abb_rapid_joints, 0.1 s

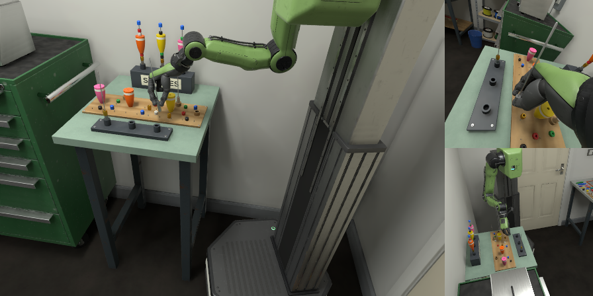R joints -13 13 115 -67 46, 425 -227 79, 11 23 -97, 83 -55 -4, 6, tips 15 36 125, 24 57 126, 6 58 125, -10 40 64. Torso joints 852. Base. Camera 360 676 548, -14 -80 -59, -99 13 7
MoveAbsJ [-12.7,13.1,115.1,-66.7,45.8], vmax, fine, tool0;
g_MoveTo 6.1;
Set_thumb [14.9,36.3,124.7];
Set_index [23.8,56.6,125.7];
Set_middle [6.2,58.2,125.1];
Set_ring [-10.1,40.3,63.7];
Set_torso [852.4];
Set_base [0.0,0.0,0.0];

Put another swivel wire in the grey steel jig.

MoveAbsJ [-4.7,9.0,107.1,-64.3,38.4], vmax, fine, tool0;
g_MoveTo 3.7;
Set_thumb [15.0,37.7,124.3];
Set_index [23.6,55.9,125.5];
Set_middle [6.1,57.2,125.3];
Set_ring [-10.2,40.3,63.6];
